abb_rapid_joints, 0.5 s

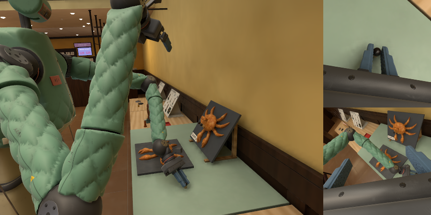R joints 41 43 1 133 -83 86 20, 586 -232 1519, 36 82 -45, 79 -52 -32, 110. L joints 75 19 -121 100 4 -32 -94, 697 -151 885, 46 -59 -66, -79 -61 0, 16. Torso joints 912. Camera 527 -973 1469, 9 97 -24, 99 -11 -6
T_ROB_R: MoveAbsJ [41.1,42.8,0.5,133.4,-83.2,86.1,20.3], vmax, fine, tool0;
T_ROB_R: g_MoveTo 110.0;
T_ROB_L: MoveAbsJ [74.6,19.4,-121.4,99.5,3.8,-32.5,-94.0], vmax, fine, tool0;
T_ROB_L: g_MoveTo 16.1;
Set_torso [911.6];

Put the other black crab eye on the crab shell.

T_ROB_R: MoveAbsJ [41.2,42.8,0.5,133.5,-83.3,86.1,20.4], vmax, fine, tool0;
T_ROB_L: MoveAbsJ [76.3,21.8,-120.8,104.4,4.7,-36.8,-93.0], vmax, fine, tool0;
T_ROB_L: g_MoveTo 13.8;
